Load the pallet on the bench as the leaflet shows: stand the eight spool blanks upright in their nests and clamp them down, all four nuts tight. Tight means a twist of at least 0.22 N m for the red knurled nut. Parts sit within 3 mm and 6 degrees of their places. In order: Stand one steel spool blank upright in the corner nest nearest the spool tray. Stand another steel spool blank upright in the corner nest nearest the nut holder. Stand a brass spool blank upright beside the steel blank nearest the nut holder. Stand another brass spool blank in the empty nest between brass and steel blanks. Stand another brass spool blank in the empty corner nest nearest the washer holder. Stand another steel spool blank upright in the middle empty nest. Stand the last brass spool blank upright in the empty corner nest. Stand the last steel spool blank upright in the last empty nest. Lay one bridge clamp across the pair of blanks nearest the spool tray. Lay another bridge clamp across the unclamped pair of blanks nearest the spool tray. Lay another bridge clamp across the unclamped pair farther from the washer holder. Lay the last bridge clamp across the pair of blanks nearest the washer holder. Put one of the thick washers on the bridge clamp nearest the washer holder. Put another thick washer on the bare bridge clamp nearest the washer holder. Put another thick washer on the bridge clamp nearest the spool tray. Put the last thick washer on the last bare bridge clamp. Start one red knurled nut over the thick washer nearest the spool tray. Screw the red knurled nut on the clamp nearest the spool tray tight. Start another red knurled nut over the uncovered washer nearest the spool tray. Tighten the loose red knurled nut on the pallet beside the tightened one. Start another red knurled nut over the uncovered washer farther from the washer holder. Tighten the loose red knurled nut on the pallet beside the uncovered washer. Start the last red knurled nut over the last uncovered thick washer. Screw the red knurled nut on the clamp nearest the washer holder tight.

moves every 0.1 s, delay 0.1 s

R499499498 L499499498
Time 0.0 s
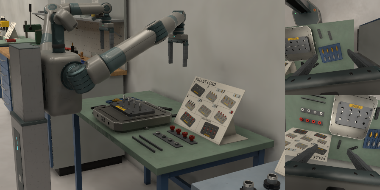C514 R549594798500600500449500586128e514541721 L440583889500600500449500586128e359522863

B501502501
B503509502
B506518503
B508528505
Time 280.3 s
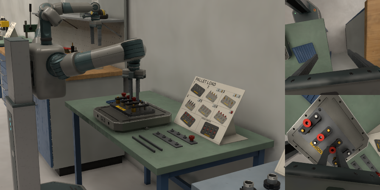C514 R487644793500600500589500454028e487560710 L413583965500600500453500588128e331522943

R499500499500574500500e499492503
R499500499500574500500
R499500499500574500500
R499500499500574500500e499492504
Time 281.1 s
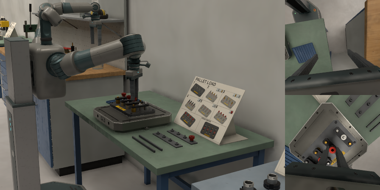C514 R487644793500600500448500415028e486555711 L413583965500600500453500588128e331522944

R499500500500551500500
R499500500500529500500
hold
hold
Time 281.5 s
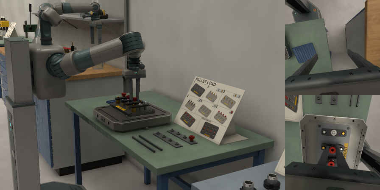C514 R487644793500600500408500461028e485553712 L413583965500600500453500588128e331522943

hold
hold
R499499500501477500510e500500500
R499499500501454500500
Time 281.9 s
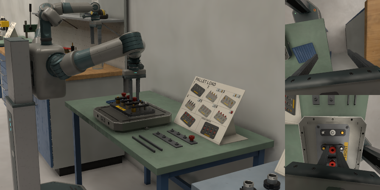C514 R487644793500600500406500465028e485553712 L413583965500600500453500588128e331522943

R499499499500436500500
R499499499500429500500
R499499499500427500500e503508499
R500500499500427500500
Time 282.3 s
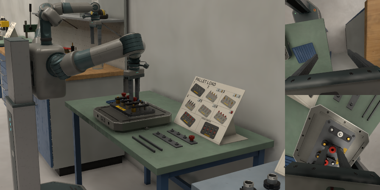C514 R486644793500600500441500419038e485555711 L413583965500600500453500588128e331522943

R500499499500426500500
R500499499500426500500e502507498
R499499499501426500500
R499499500501426500500
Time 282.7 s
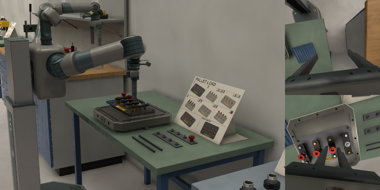C514 R486644793500600500519500402038e486557710 L413583965500600500453500588128e331522943

R499500499500426500500e503508500
R499500499500426500500
R499500499500426500500e502505500
R499499500501426500500
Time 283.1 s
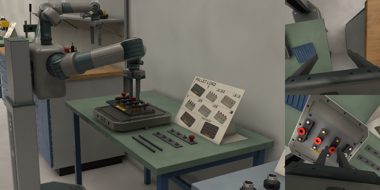C514 R486644793500600500585500447038e487560710 L413583965500600500453500588128e331522943

R499499499500426500500
R499499499500427500500e502506500
R500499499500427500500
R500499500500426500500e502506500
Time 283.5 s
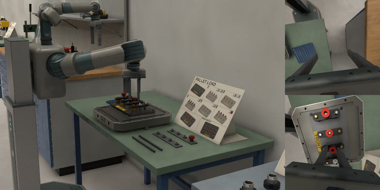C514 R486644793500600500596500526038e487562709 L413583965500600500453500588128e331522943

R499500500500426500500e502506500
R499499500500426500500
R499499499500426500500e501504499
R500499499500426500500
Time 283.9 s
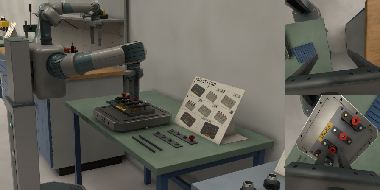C514 R486644793500600500546500589038e488564709 L413583965500600500453500588128e331522943

R500500499500426500500
R499500499500434500462e502505501
R499500499500472500500
R499499499500516500500
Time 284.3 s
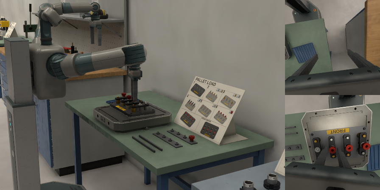C514 R486644793500600500468500595036e488566709 L413583965500600500453500588128e331522943

R499499500500549500500e500495502
R499499500500565500500
R499499500500571500500
R499499499500573500500e499493502
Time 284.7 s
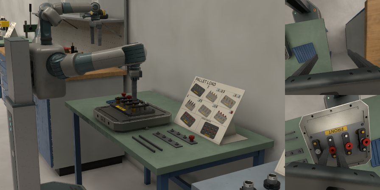C514 R486644793500600500499500600028e488565709 L413583965500600500453500588128e331522943

R499499499500574500500
R499499499500574500500
R499499499500574500500e499493503
R499499499500573500500
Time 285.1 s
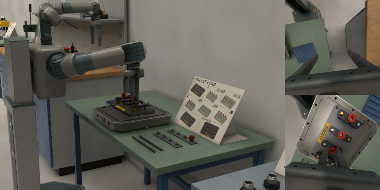C514 R486644793500600500572500569028e487563709 L413583965500600500453500588128e331522943

R499499499500573500500
R499499499500574500500e499493503
R499499499500574500500
R499499499500574500500e499491503
